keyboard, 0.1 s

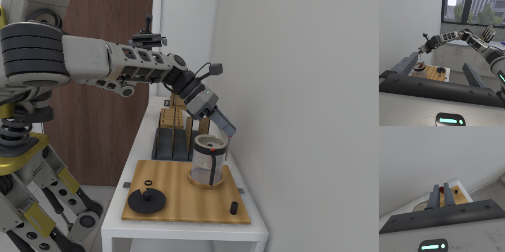R 124 204 550, 77 62 -18, -23 0 -97, 11. L -145 33 896, 22 7 -97, -96 16 -21, 110. Base. Camera 411, 4 35 94, 99 -10 0

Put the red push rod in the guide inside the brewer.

R> a7 r11 w14 e4 x5
